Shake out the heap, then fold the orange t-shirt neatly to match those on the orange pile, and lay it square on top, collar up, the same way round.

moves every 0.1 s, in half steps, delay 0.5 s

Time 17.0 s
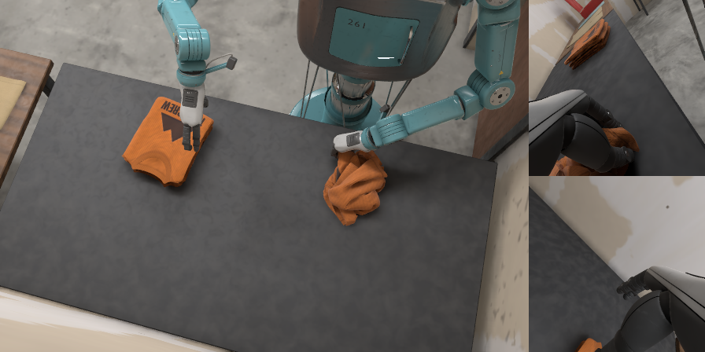C572 R459804387500600500480500402096t515488623i521606624m504606625e443788473 L556880398501600500600499503006t515467625i521445626m504448626e646822421

Lt505456478i496526486m501516491
Lt505456477
Lm500516490
hold
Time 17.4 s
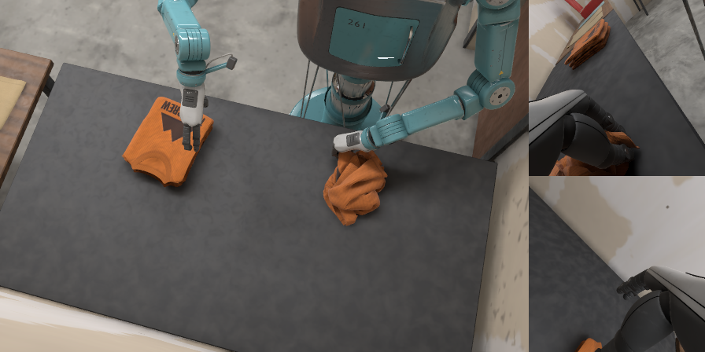C572 R459804387500600500480500402096t515488623i521606624m504606625e443788473 L556880398501600500600499503002t515467626i522449626m504450627e646822421

hold
hold
hold
hold
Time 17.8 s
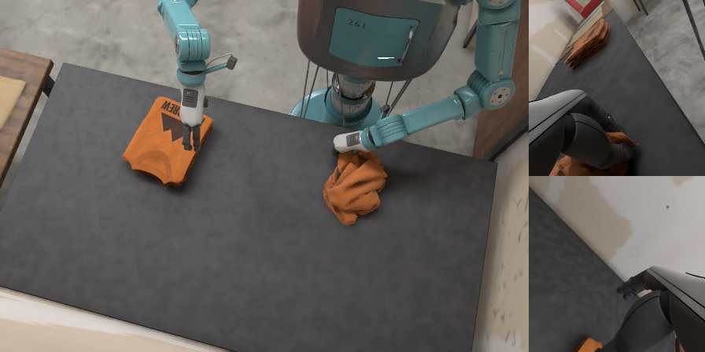C572 R459804387500600500480500402096t515488623i521606624m504606625e443788473 L556880398501600500600499503000t515465626i522450626m505451627e646822421

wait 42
L500492500
L500484498500498502500
L498472496500496502500
L496462496502494500500
L496450492500492500500
L497442490500492500500
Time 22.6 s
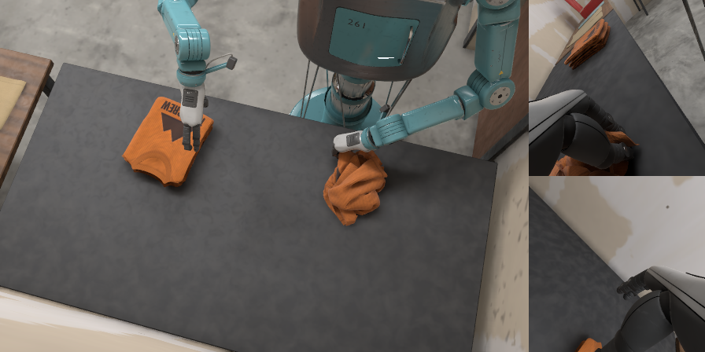C572 R459804387500600500480500402096t515488623i521606624m504606625e443788473 L556880398501600500600499503000t515465625i521450626m504451626e646822421

L499434490500492500500
L497428488500490502500
L497426486500486504500
L497426482498482506500
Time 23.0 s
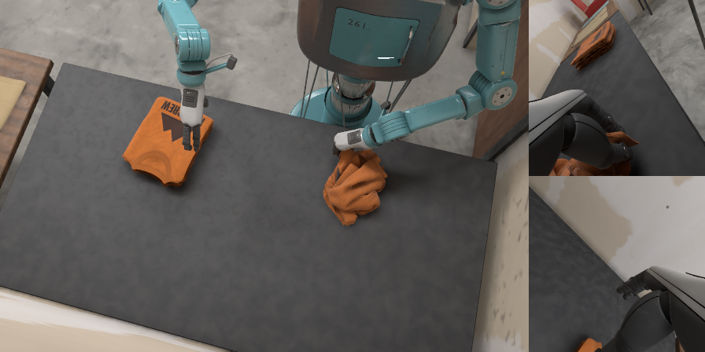C572 R459804387500600500480500402096t515488623i521606624m504606625e443788473 L556871397500600500600500507000t515465625i521450626m504451626e647821420

L499428482498478506500
L499430480496476508500
L497432478496474508500
L497434476496474508500
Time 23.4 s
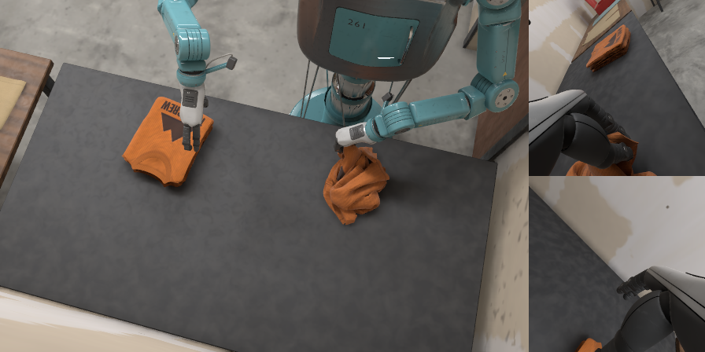C572 R459804387500600500480500402096t515488623i521606624m504606625e443788473 L555859395499600500599501514000t515465625i521450626m504451626e647820418

L498434472496474508500
L500434470495474510500
L498434470495476510500
L500436470496476508500
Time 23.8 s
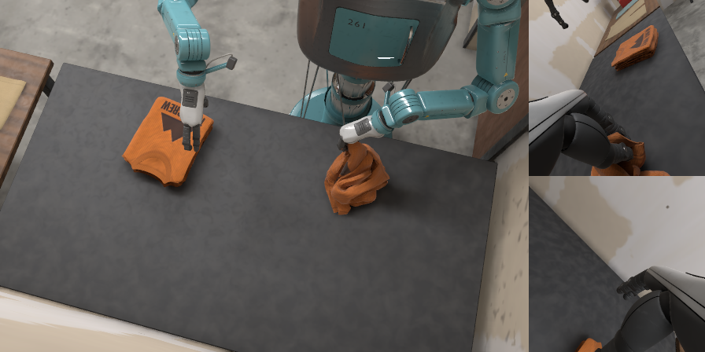C572 R459804387500600500480500402096t515488623i521606624m504606625e443788473 L555843390494600497595507530000t515465625i521450626m504451627e647819417

L498436470494474508500
L498436468494474508500
L498434468496474508500
L500434468496474508500
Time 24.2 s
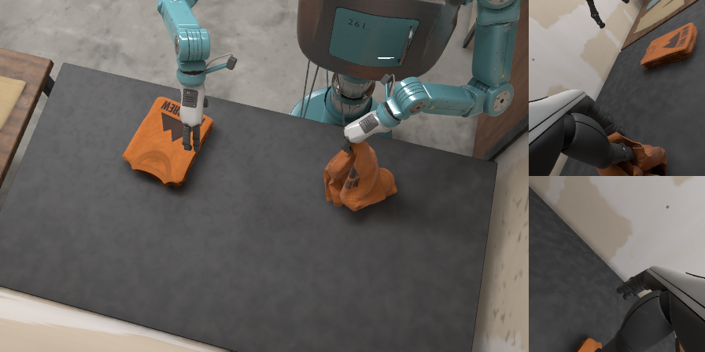C572 R459804387500600500480500402096t515488623i521606624m504606625e443788473 L554829384488599493587514547000t514465625i521450626m504451627e643819415

L500434470494476508500e474472460
L498434468492476508500e481464453
L498434468490476507500e487454447
L498434470488478507500e487452449
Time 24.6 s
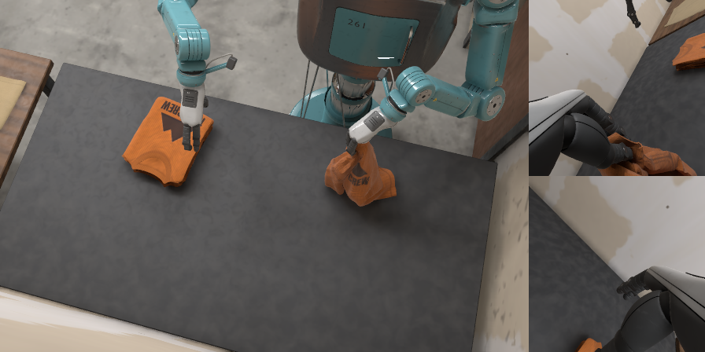C572 R459804387500600500480500402096t515488623i521606624m504606625e443788473 L554815377485598486576521562000t514465625i521450626m504451627e637818410

L500432468488478507500e489446449
L500432468488478507500e487444453
L500430466486478505500e489438453
L500432466486478505500e487438457
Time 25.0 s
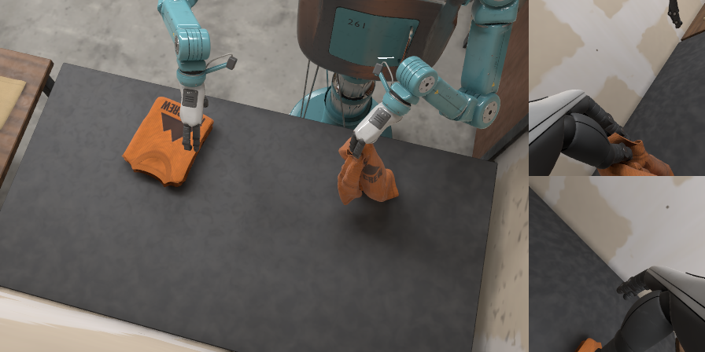C572 R459804387500600500480500402096t515488623i521606624m504606625e443788473 L553801370482596478562528574000t514465625i521450626m504451627e630812402

L500432464486478507500e490434459
L500432466488480507500e490434465
L500436466488480505500e494430468
L500442470490482505500e493438476
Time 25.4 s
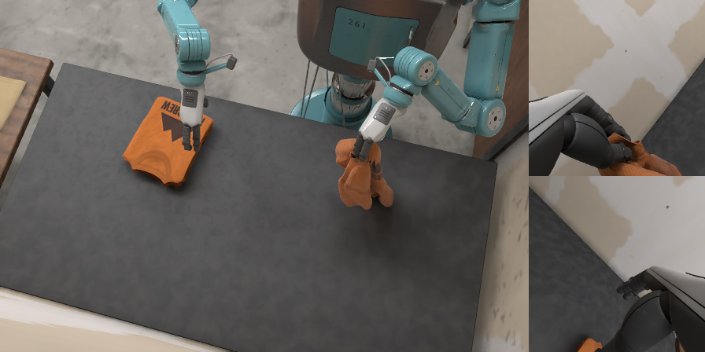C572 R459804387500600500480500402096t515488623i521606624m504606625e443788473 L553786363482592467547538580000t514465625i521450626m504450627e628801392

L502450474490484505500e495446482
L499456476492486504500e497452484
L499466480492488504500e497462488
L499470484494492504500
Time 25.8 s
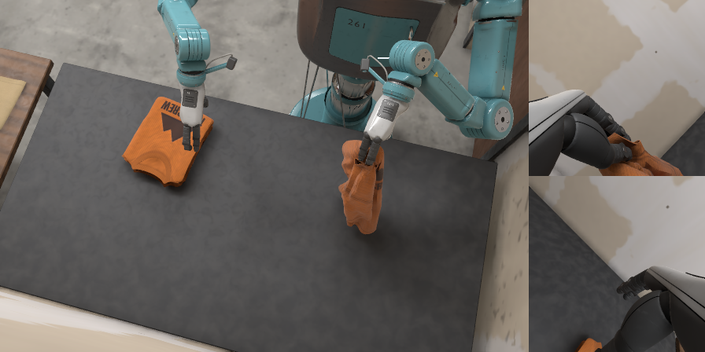C572 R459804387500600500480500402096t515488623i521606624m504606625e443788473 L553771355484588455532548582000t513464625i522450626m504450627e626787383

L501478488496494502500
L500484492496494502500e500480496
L500492496
hold
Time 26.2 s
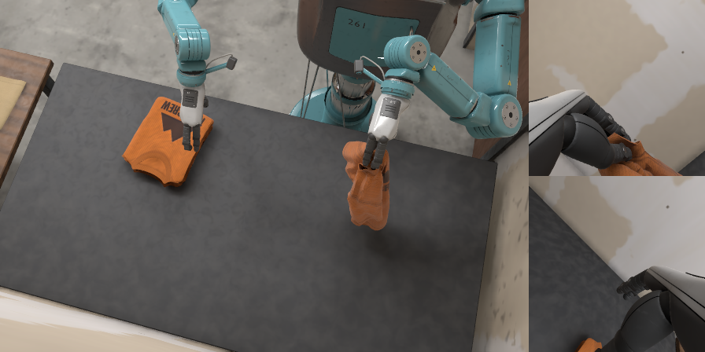C572 R459804387500600500480500402096t515488623i521606624m504606625e443788473 L553761349487584447521554581000t513464625i522450626m504450627e624775379

hold
hold
hold
hold
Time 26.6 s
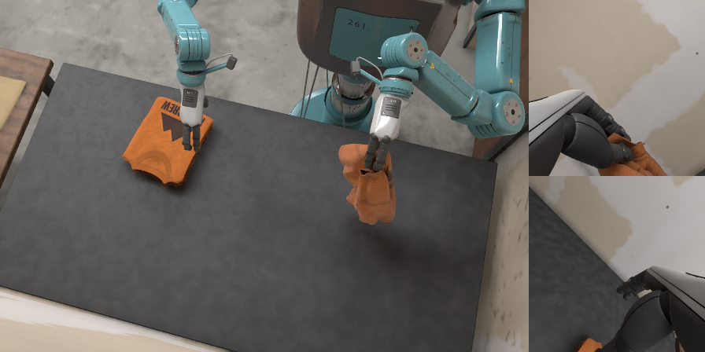C572 R459804387500600500480500402096t515488623i521606624m504606625e443788473 L553756346488582444516558580000t513464625i522450626m504450627e624770377

hold
hold
hold
hold
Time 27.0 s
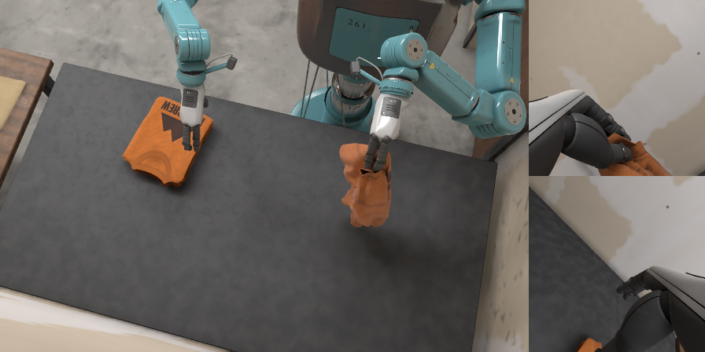C572 R459804387500600500480500402096t515488623i521606624m504606625e443788473 L553756346488582444516558580000t513464625i522450626m504450627e624769377

hold
hold
hold
hold
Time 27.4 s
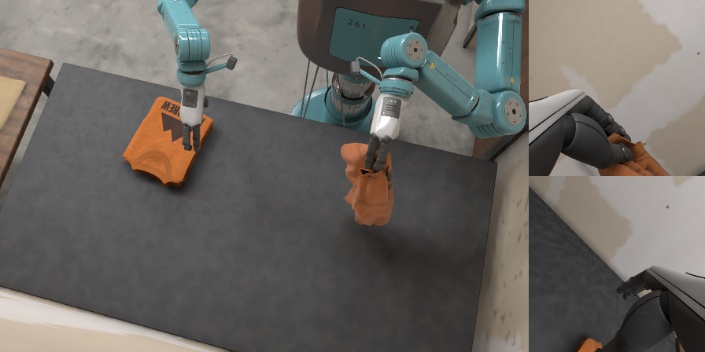C572 R459804387500600500480500402096t515488623i521606624m504606625e443788473 L553756346488582444516558580000t513464625i522450626m504450627e624769377

hold
hold
hold
hold
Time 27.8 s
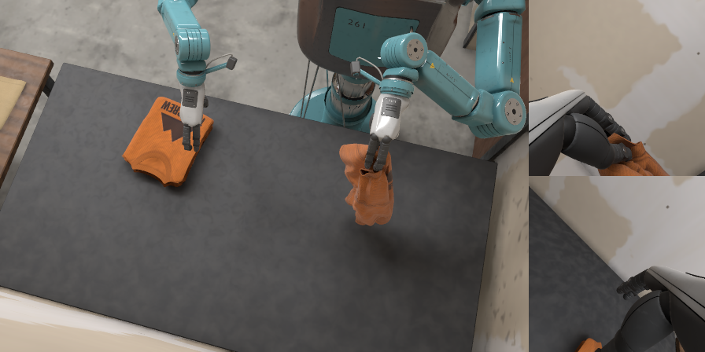C572 R459804387500600500480500402096t515488623i521606624m504606625e443788473 L553756346488582444516558580000t513464625i522450626m504450627e624769377

hold
hold
hold
hold
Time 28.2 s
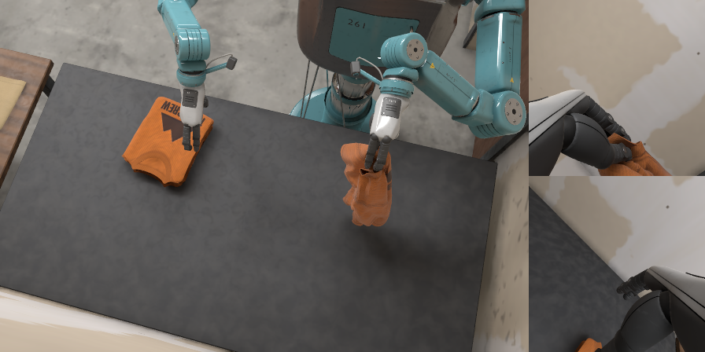C572 R459804387500600500480500402096t515488623i521606624m504606625e443788473 L553756346488582444516558580000t513464625i522450626m504450627e624769377

hold
R510498499496502494500t500505501i500495501m500495500
R520494497493504486500t500510501i500490501m500489500
R534492496489506477500t500511501i500488501m500488500
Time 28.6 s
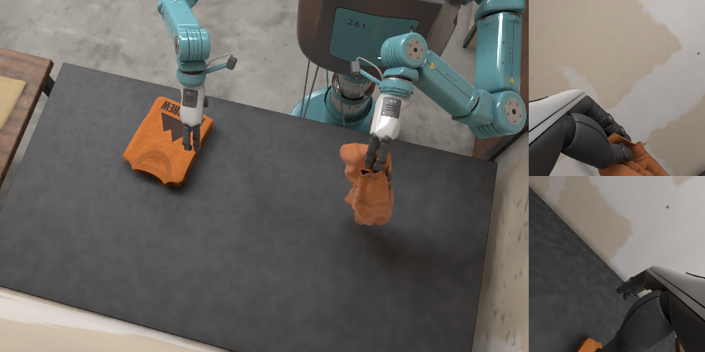C572 R459804387500600500480500402096t515488623i521606624m504606625e443788473 L553756346488582444516558580000t513464625i522450626m504450627e624769377

R542490495488508469500t500513500i500488500m500488500
R548490495486510467500t500512500i500489500m500488500
R548490495486510467500t500501500i500500499m500499500
R551490493486508467500t500511500i500493500m500495500
R549492493486508467500t500503500i500498500m500498500
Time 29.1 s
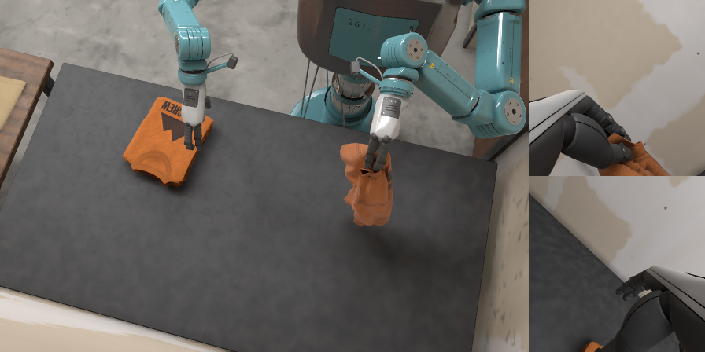C572 R462803387507600496478498403088t515495624i521598626m504599625e444790474 L553756346488582444516558580000t513464625i522450626m504450627e624769377

R548492495484510467500t500504500i500494500m500495500
R548492495484510467500t500504500i500496500
R548490495486510467500t501518498i500487499m500494499
R549492493486508467500t500503500i500498500m500499500
